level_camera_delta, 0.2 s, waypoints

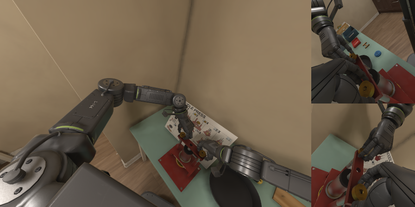R 223 513 184, 0 100 -1, -28 1 96, 29, tips 12 17 105, 20 59 105, 5 59 105, -8 36 47, -18 35 43. L 147 514 283, -1 100 0, -59 -1 81, 29, tips 12 -17 105, 20 -58 105, 5 -59 105, -8 -36 47, -18 -35 43. Base. Camera 803, 0 70 71, 100 0 0

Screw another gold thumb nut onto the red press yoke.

R500498500501447501501t500500500i500500500m500499500r500500500l501499501 L500498500500447500501t500500500i500500500m500500500r500500500l500500500 B500501500
